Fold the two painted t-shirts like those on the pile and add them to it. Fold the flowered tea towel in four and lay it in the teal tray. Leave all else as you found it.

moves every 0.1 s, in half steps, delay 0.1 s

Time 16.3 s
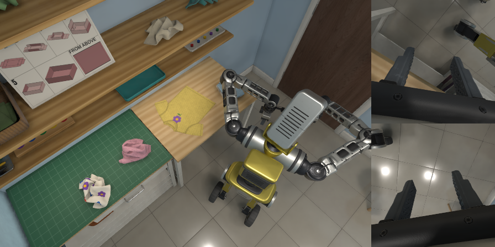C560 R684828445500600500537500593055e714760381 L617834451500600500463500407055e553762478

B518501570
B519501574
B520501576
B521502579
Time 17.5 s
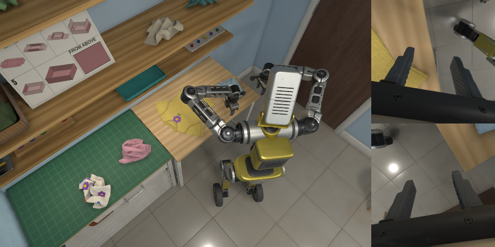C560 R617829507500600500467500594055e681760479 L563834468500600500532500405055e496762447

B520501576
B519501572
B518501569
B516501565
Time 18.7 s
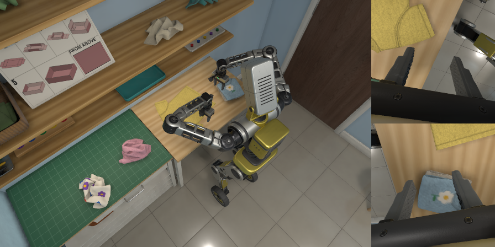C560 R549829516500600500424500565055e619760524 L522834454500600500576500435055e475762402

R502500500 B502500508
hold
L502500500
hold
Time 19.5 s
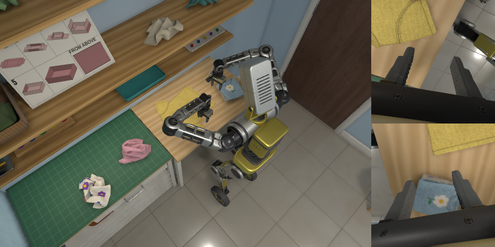C560 R545829515500600500422500562055e615760526 L520834453500600500578500437055e475762400

R497580504 L497570504
R497578504 L497568504
R500576502 L499568504
R500576502 L499568504
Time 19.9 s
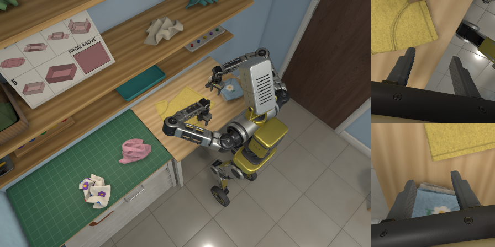C560 R545846516500600500422500562052e612767527 L520849454500600500578500437052e474769403

R497576504 L497568504e503534519
R497574504e482532499 L497568504e503534517
R499574504 L497568504e503538517
R500574502500500500497 L500568502500500500497e503536519
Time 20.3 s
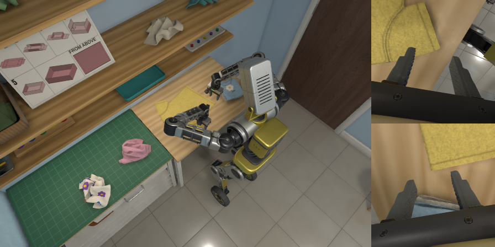C560 R544861516500600500422500562052e609776527 L519862455500600500578500437052e474777407

R500578502 L500568502
R499570504 L499562504
R500544502 L500540502
hold
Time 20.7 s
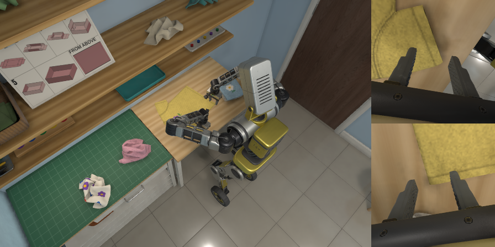C560 R544878517501600500422501562049e605785526 L519878455500600499578500437049e476785411

hold
hold
R500500500
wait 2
R500508498 L500508502
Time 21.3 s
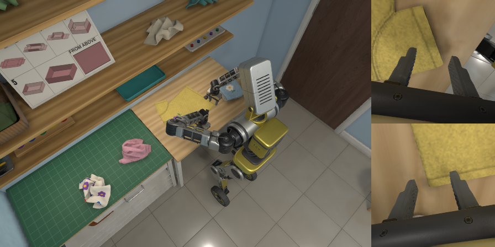C560 R544879517500600500422500562049e605786526 L519879455500600500578500437049e476787412

R500514498 L500514502
R500518498 L500518502
R500518498 L500518502
R502518498 L502518500
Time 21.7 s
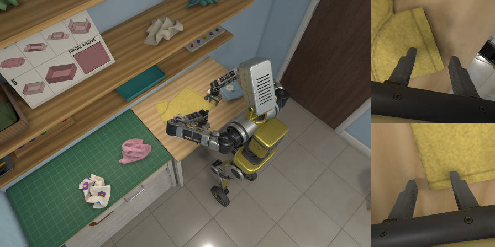C560 R544882516501600500422500562049e604788526 L519882456500600500578500437049e476788412

R502516498 L500516500
R500510498 L500510500
hold
hold
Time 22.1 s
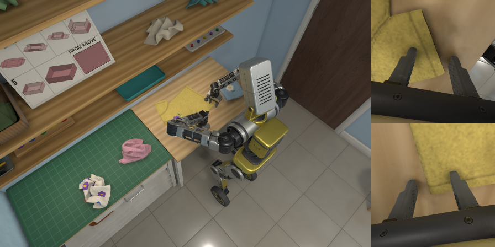C560 R544884516500600500422500562049e604789525 L519884456500600500578500437049e477790413

hold
R500502500500500500494 L500502500500500498494
hold
hold
hold
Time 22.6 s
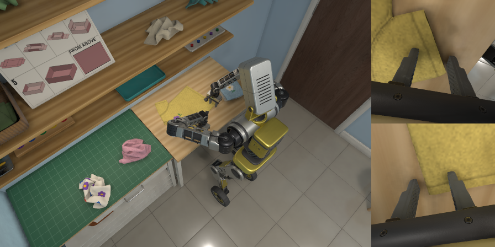C560 R544884516500600501422500562043e604789525 L519884456500600500578500437043e477790413

R502502500498500500494 L500502498500500500490
L500502498500500500490
L500502498498500500504
hold
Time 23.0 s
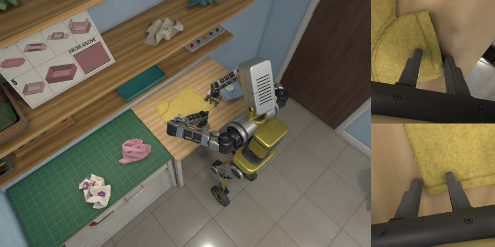C560 R544884516500600500422500562037e604789525 L519884456500600500578500437037e477790413

R500502500500500500494 L500502500500500500490
L500502500500500500490
hold
L500502500500500500504
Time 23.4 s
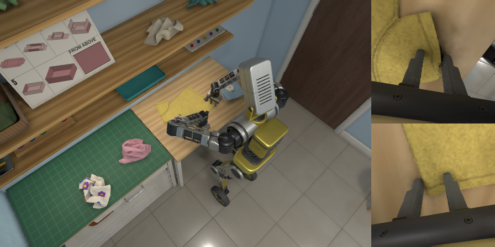C560 R544884516500600500422500562031e604789525 L519884456500600500578500437027e477790413

hold
hold
hold
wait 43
R500502498500500500490 L500502500498500498490
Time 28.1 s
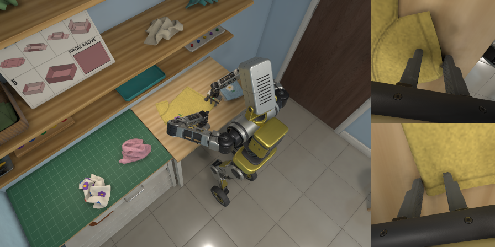C560 R544884516500600500422500562031e604789525 L519884456500600500578501437031e477790413

R500502498500500500490 L500502500498500498490
L500502498500500500503
R502502500498500498503
hold
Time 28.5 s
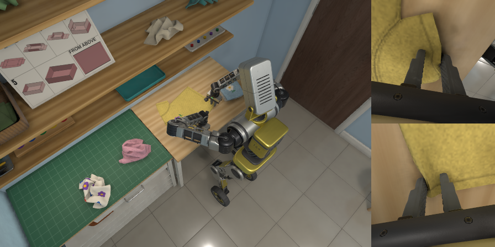C560 R544884516500600500422500562024e604789525 L519884456500600500578500437024e477790413

R500502500500500500500
hold
R500502500500500500490 L500502500498500500490
R500502500500500500490 L500502500498500500490
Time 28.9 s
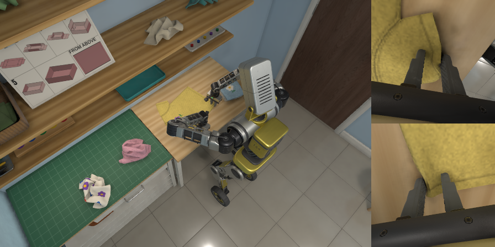C560 R545884516500600500422500562025e604789525 L519884456500600500578500437024e477790413

R500502500500500500494
R500502500500500500504 L500502498500500500504
hold
R500502502500500500491 L500502500500500498491
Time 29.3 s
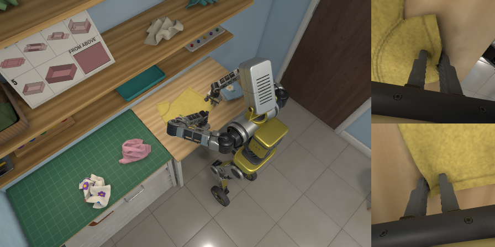C560 R545884516500600500422500563019e604789525 L519884456500600500578500437019e477790413

R500502502500500500491 L500502500500500498491
R500502500500500498503 L500502500500498500491
hold
hold
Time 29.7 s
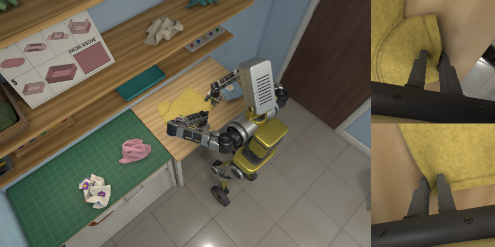C560 R545884516500600500422500563013e604789525 L519884456500600500578500438018e477790412

hold
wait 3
L500502500500502500503
hold
hold
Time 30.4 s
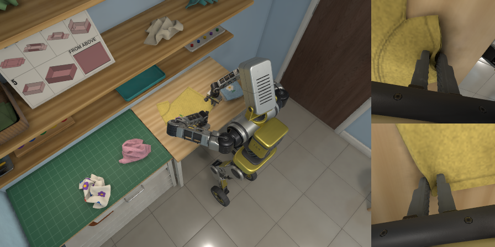C560 R545884516500600501422500563013e604789525 L519884456500600500578500437013e477790413

L500502500500500500497
hold
hold
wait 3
L500502500498500500503
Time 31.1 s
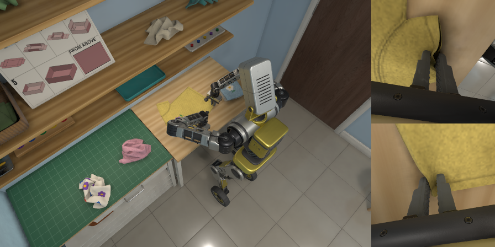C560 R545884516500600501422500563013e604789525 L519884456500600500578501437010e477790413

hold
hold
L500502500500500500497
hold
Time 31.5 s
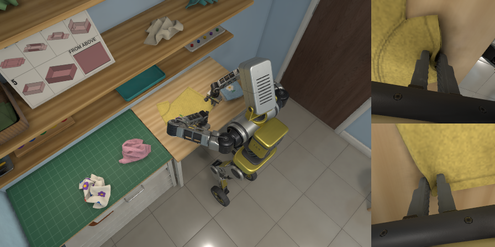C560 R545884516500600501422500563013e604789525 L519884456500600500578500437012e477790413

hold
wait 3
L500502500500500498503
hold
hold
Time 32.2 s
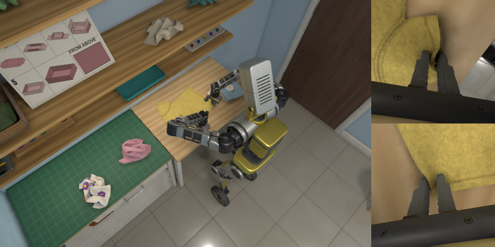C560 R545884516500600501422500563013e604789525 L519884456500600500578500437013e477790413

L500502500500500500497
hold
hold
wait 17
R500502500498500500494 L500504500500500500496
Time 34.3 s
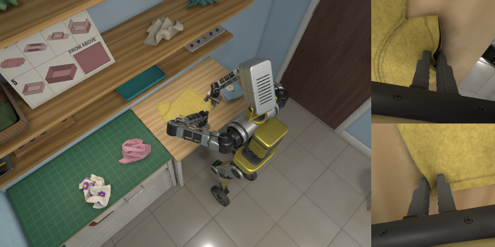C560 R545884516500600501422500563013e604789525 L519884456500600500578500437011e477790412

hold
R500502500500500500500
R500502500500500500503 L500502498498500500503
R500502500500500500495 L500502498498500500495
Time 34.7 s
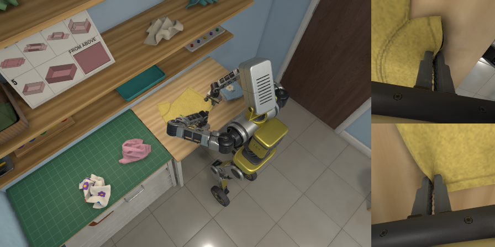C560 R544884516500600500422500563006e604789525 L519884456500600500578500437004e477790412

hold
hold
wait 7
R507492493500502500500 L498484498
R513482484 L497462493500502500500
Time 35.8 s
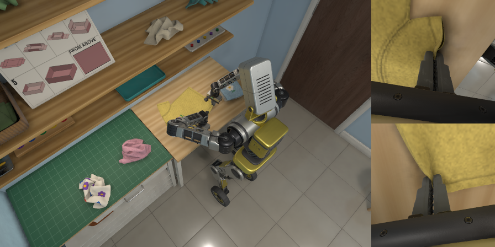C560 R544884516500600500422500563004e604789525 L519884456500600500578500437003e477790413

R513474480500502500500 L497452493500504500500e492466487
R515474480500504500500 L497452493500504500500e494464489
R515476480500504500500 L497452493500504500500e492464487
R516476478500504500500 L497452493500504500500
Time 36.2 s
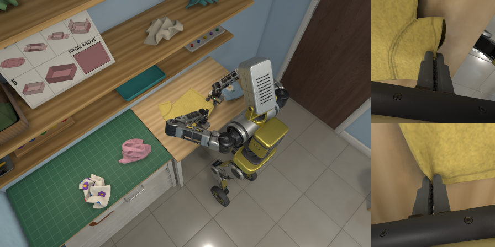C560 R547880513500600500423500564004e607786526 L519876455500600500577500436003e475784410

R513474480500504500500 L495452493500504500500
R514474478 L495454491
R512468476498502500500 L495450491502504498500
R513462472496504501500 L493448491509504497500
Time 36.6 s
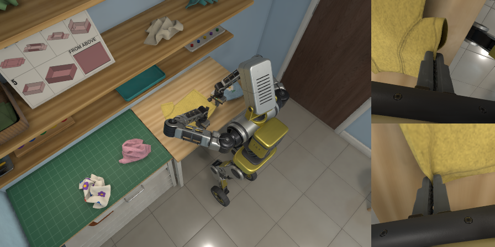C560 R550875508500600500425500566004e609782527 L518866453500600500575500434003e474777405

R513460468495504503500e514472502 L492446489511504498500
R513458468497504504500 L492446489509504497500
R513458468497504504500 L492446487509504497500
R511458467496504501500 L494446487509504495500
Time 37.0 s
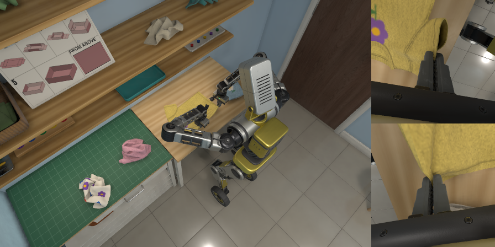C560 R553865501497600498427499568004e613776528 L516853450502600507573503432003e472772395

R513460468496504501500 L494446487509504495500
R511458469495504503500 L492446489509504497500e502482450
R511458469495504503500 L492446489511504498500e506478448
R511458469495504503500 L492446489511504498500e507486446
